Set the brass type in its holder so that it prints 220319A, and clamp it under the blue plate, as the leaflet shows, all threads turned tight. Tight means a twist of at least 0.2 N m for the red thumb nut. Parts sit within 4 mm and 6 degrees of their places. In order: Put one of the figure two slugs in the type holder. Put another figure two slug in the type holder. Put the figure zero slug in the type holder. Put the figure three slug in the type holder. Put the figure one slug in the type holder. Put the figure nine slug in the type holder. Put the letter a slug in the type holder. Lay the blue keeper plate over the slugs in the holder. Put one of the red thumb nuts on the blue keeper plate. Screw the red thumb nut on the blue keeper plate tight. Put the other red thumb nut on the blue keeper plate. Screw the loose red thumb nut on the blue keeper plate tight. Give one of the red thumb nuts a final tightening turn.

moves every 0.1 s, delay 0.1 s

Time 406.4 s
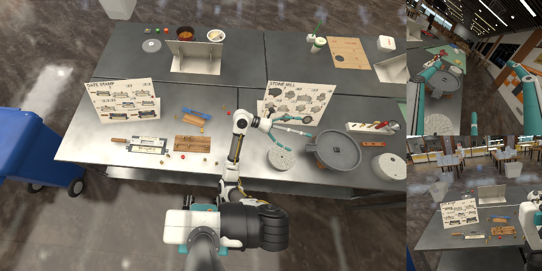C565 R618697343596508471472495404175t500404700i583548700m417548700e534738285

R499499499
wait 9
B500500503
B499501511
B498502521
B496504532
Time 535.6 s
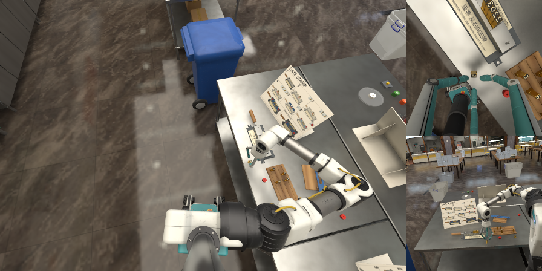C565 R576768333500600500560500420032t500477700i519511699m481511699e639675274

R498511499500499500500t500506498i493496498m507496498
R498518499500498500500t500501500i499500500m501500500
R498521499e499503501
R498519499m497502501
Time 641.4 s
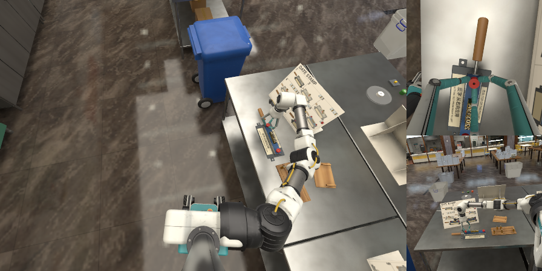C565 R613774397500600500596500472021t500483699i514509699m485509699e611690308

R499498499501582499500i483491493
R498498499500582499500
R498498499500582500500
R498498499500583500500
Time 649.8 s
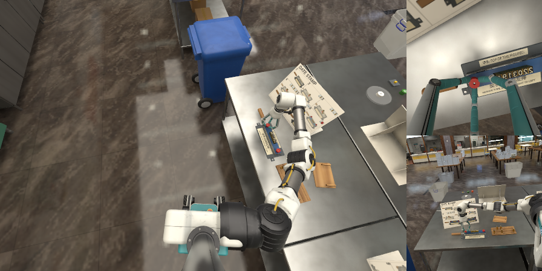C565 R613774397500600500436500423020t500484698i514509699m486509699e609695307

R498498499500582500500
R498498499500582499500
R498498499500583499500
R499498499500583500500
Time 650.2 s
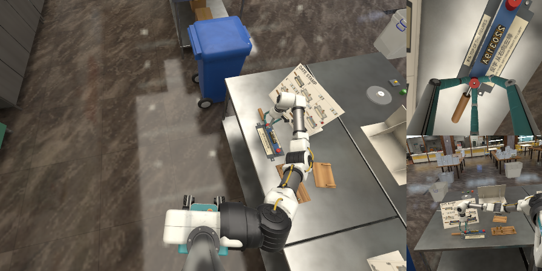C565 R613774397500600500401500490020t500484698i514508699m486509699e607697307

R499498499500583500500
R499498499500582500500e491507503
R499498499500578500500t500516495i478489491m521485491
R499498499500558500500t500506499i492496498m507495498
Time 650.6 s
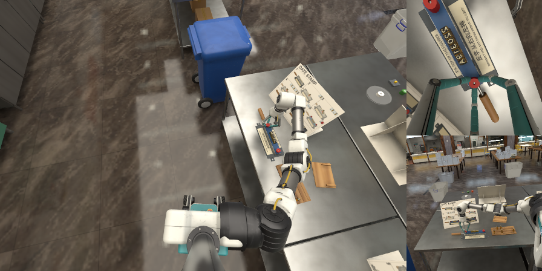C565 R613774397500600500438500578020t500484699i514508699m486509699e606699307

Rt500499500i501500500m500501500
R499498499i501501500m499501500
Rt500499499i501501499m499501499
Rt500499500i501502500m498501500
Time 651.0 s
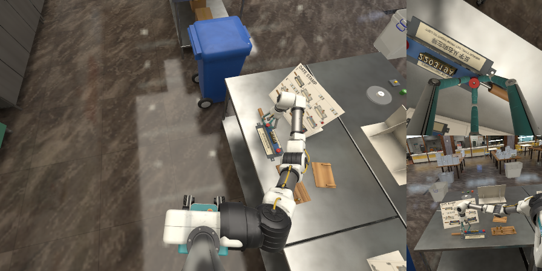C565 R613774397500600500482500598024t500481699i516509699m485510700e604700307

Rt500495500i504503500m495502500
Rt500494500m495502500
Rt500496500
Ri502501500
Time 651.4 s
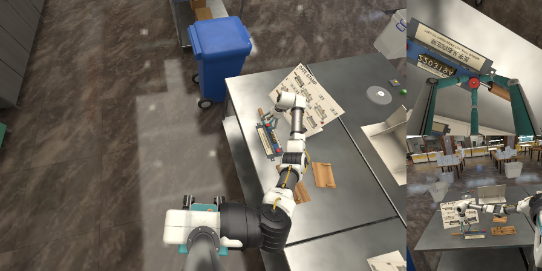C565 R613774397500600500483500599034t500476699i520511699m480512699e604700307

R499498498500496500500m499500500
R499498498500476500500
R499497498500452500500
R499497499500433500500
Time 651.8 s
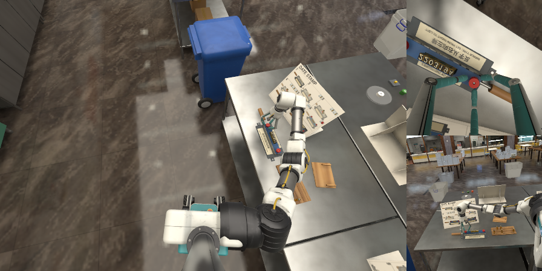C565 R613774397500600500481500598037t500475699i522512699m479512699e605700307

R499497499500423500500
R499498499500420500500
R499498498500418500500
R498498499501418500500e503494501
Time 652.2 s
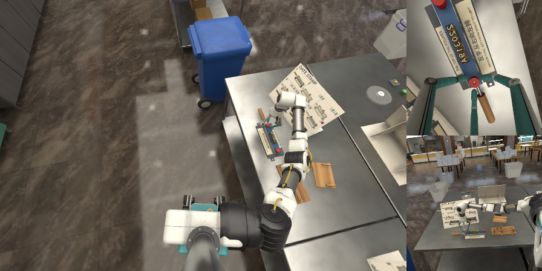C565 R614774397500600499417500556037t500475699i522512699m479512699e607698307

R499498499501418500500
R499498498500418500500
R499498498500418500500
R499498499500418500500
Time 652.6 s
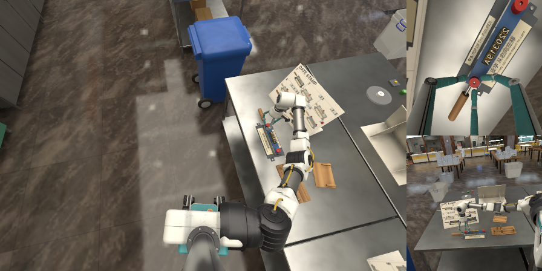C565 R613774397500600500404500471037t500475699i522512699m479512699e608696307

R499499499500418500500
R499498499500418500500
R499498498500418500500e501496501
R499498498500418500500
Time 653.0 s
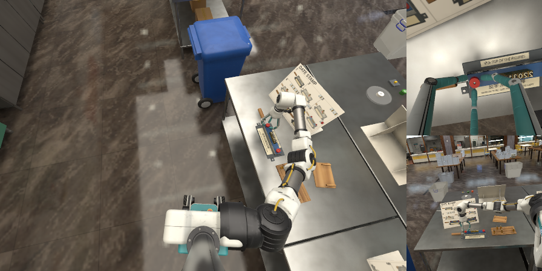C565 R613774397500600500452500412037t500475699i522512699m479512699e610693307

R498499498500418500500
R499498499500418500500
R499498499500418500500
R499498499500418500500
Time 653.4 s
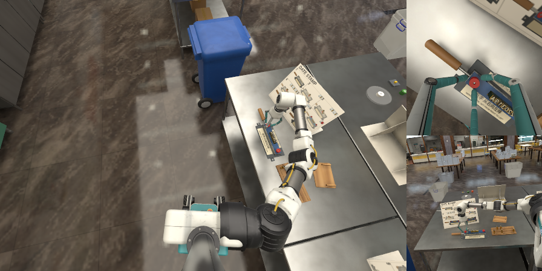C565 R613774397500600500547500412037t500475699i522512699m479512699e610692307

R499498498500418500500
R499498498500418500500
R499498498500418500500e500497502
R499498499500418500500
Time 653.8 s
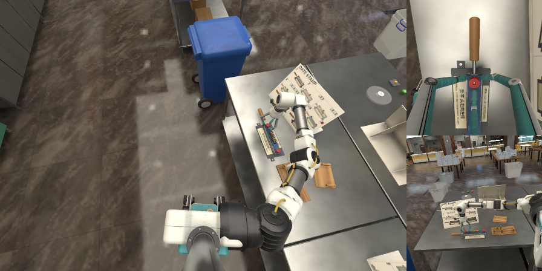C565 R613774397500600500595500469037t500475699i522512699m479512699e612690307

R499498499500418500500
R499498499500418500500
R499498499500422500500t500501500i498499500m502499500
R499499499500442500500t500504500i496498500m504498500
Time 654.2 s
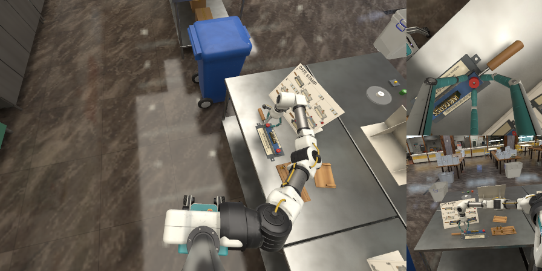C565 R613774397500600500578500563037t500475699i522512699m479512699e612689308

R499499498499466500500
R499498499t500504500i497498500m503498500
R498498499500495500500t500504500i497498500m503498500
Ri497498500m503498500
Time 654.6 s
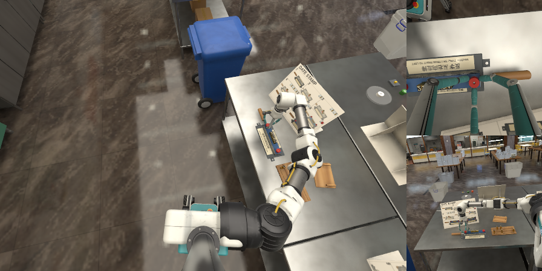C565 R614774397500600500539500592029t500479699i518511699m482510699e612688308

Rt500499500i497498500m503498500
Ri501500500m499500500
Rt500508498i490495497m510494497
Rt500518495i479488492m521488492
R499498498t500524492i472484487m529483487
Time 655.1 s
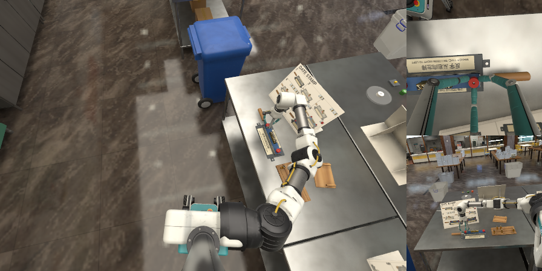C565 R613774398500600500537500593025t500480699i516509699m484509699e612688308

hold
Rt500515495i481489492m519488492
Rt500514495
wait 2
R499498499500522500500
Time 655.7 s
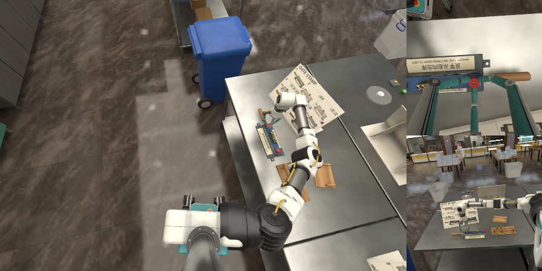C565 R613774397500600500537500593021t500483698i514508699m486509699e612688308

R499498499500543500500
R498498499500561500500e495506502
R498498498500568500500
R498498498500571500500i480490492
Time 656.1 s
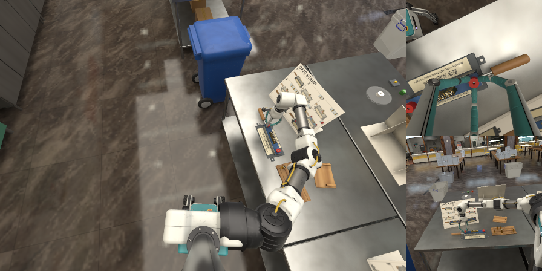C565 R613774397500600500572500569021t500482698i514508699m486509699e612688308

R498498499500572500500
R498498499500572500500
R498498499500572500500
R498498499501572500500
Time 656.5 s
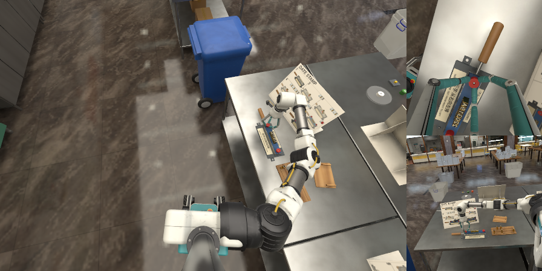C565 R613774397500600500600500499021t500483698i514508699m486509699e611690308

R498498499501572500500t500516495i478488491m522485490
R499498499501572500500t500518494i475486489m525484488e496506501
R499498499500570500500t500521492i472484487m528482486
R498498499500562500500
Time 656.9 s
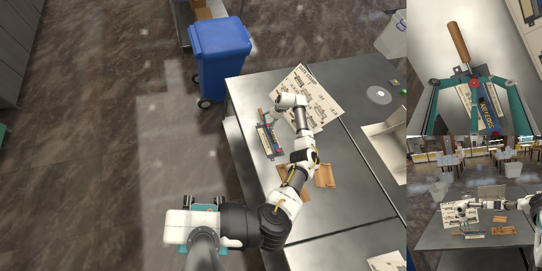C565 R613774397500600500578500437021t500483698i514509699m486509699e611691307

R498498499500552500500t500520493
R498497499500544500500
R499497499500539500500
R499498499500538500500
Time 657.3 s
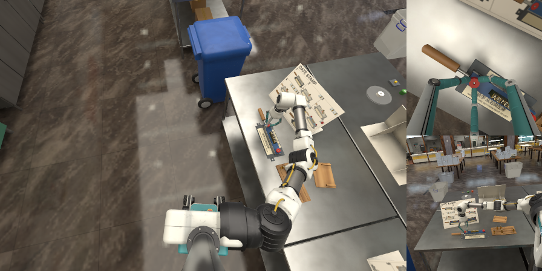C565 R613774397500600500522500402020t500483698i514509699m486509699e610692307

R498498499500537499500
R498498499500537499500
R498498499500537499500
R499497499501537500500e496505501
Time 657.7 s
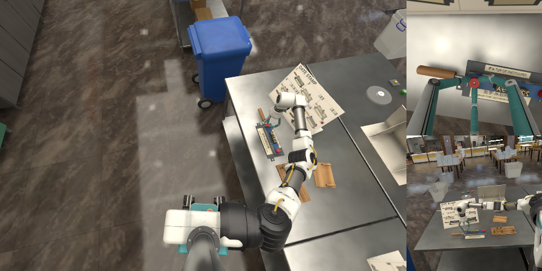C565 R613774397500600500482500402020t500483698i514508699m486509699e610693307

R499497499501537500500
R499498499501537500500
R499498499500538500500
R499498499500538500500
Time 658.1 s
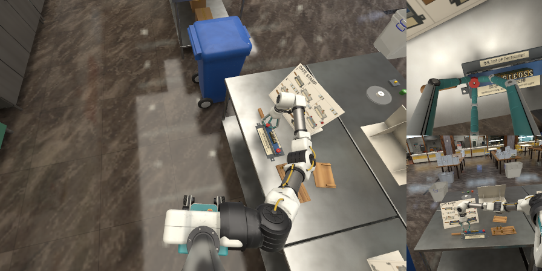C565 R613774397500600500445500417020t500483698i514508699m486509699e609695307

R499498499500537500500
R499497499500537500500i471486487
R499497499500537500500
R499498499500537499500t500516495i475488489m523484489
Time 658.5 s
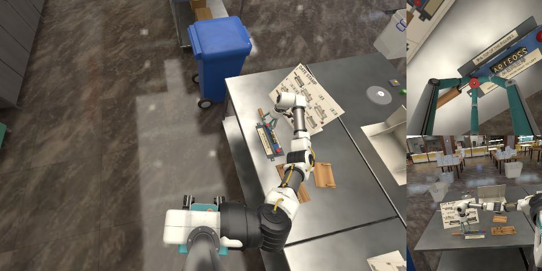C565 R613774397500600500417500445020t500483698i514508699m486509699e609695307

R499498499500537499500t500513497i479490492m519487492
R499498499500537499500t500515495i476489490m522485490
R499498499500538500500t500518494i473487489m524483489
R499498499501538500500t500520493i470486487m527482487
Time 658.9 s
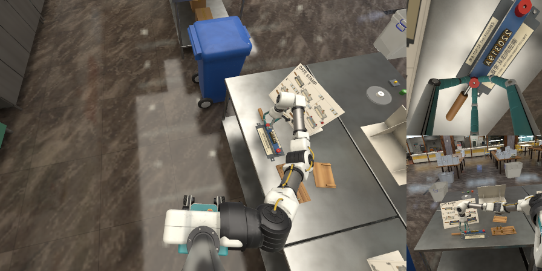C565 R613774397500600500402500482021t500483698i515508699m486509699e608696307

R499498499501538500500
R499498499500537500500e494504502
R499498499500537500500m526481487
R499498499500537500500
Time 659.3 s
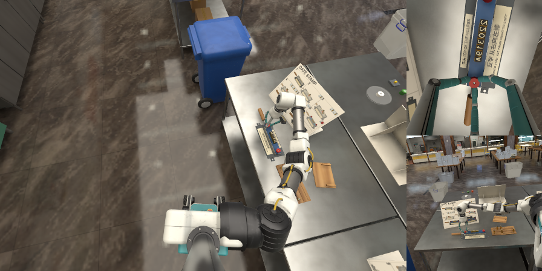C565 R613774397500600500402500522020t500483698i515508699m487509699e608697307

R499498499500537500500
R499498499500538500500i470488487
R499498499500538500500
R499498499500538499500i468491487m524478487
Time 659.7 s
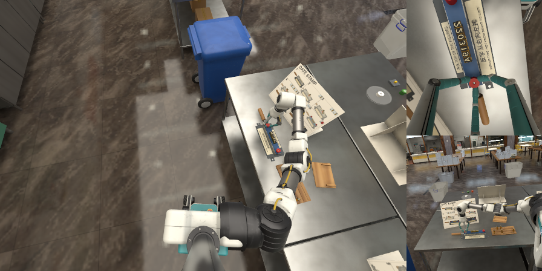C565 R613774397500600500416500554021t500483698i516506699m488511699e606698307

R499498498500537499500m521476487
R499498498500537500500i467492486m520475487
R499498498500536500500
R499498498500530500500i467493486m520473487
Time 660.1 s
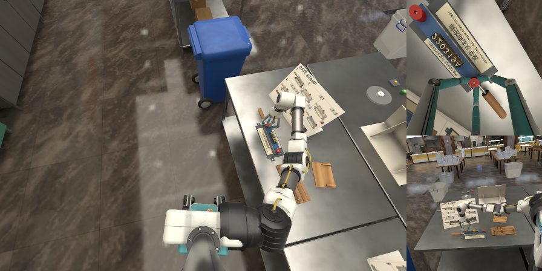C565 R613774397500600500448500585020t500483698i515506699m489512698e606699307

R499497498500523500500
R499497498500518500500t501521492i467494487m519472487
R499498499500515500500i467495487m518471487
R499498499500514500500
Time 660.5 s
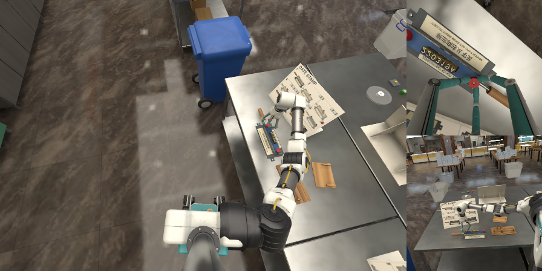C565 R613774397500600500469500595020t500483698i515506698m489512698e605700307

R499497499500512499500i466496487m518469487
R499498498500500500500
Rt501521493m517468487
hold
